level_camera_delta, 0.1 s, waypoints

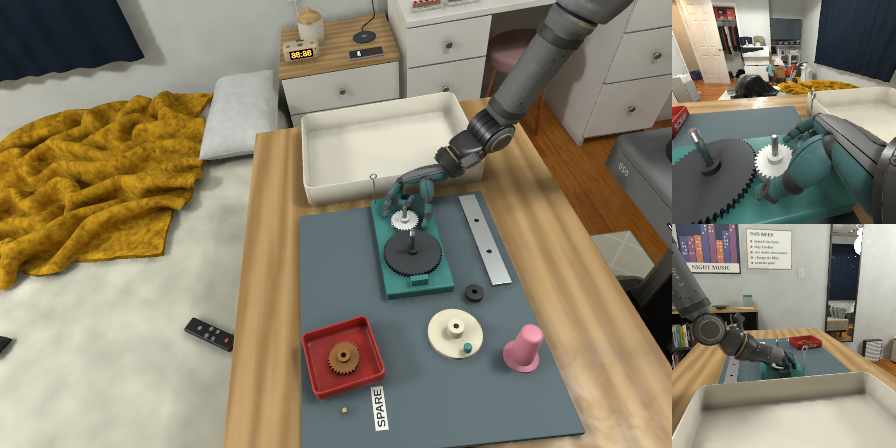R 51 588 517, -33 70 -63, -89 -2 45, 45, tips 13 -1 104, 12 76 105, 5 36 60. Base. Camera 634, -10 75 66, 99 14 0

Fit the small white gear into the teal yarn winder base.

R507458499511493498497t500505500i500499500m500500502 B500500500
